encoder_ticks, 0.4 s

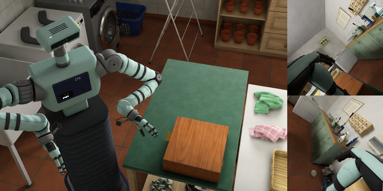R joints 115 81 -114 143 -159 73 -97, 410 -207 355, 21 1 -98, 98 0 21, 81, tips 12 -10 103, 18 86 105, 3 90 105. L joints 12 53 -50 140 4 -112 120, 381 255 222, 55 20 -81, -76 -28 -59, 81, tips 12 10 103, 18 -89 104, 4 -90 105. Torso joints 362. Base. Camera 1334 -252 1550, -64 33 -69, 50 86 -5
3351,2970,746,3676,244,2882,942,81,12,-10,103,18,86,105,3,90,105,2183,2656,1481,3641,2092,768,3411,81,12,10,103,18,-89,104,4,-90,105,362,0,0,2048

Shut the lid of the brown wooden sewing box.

done
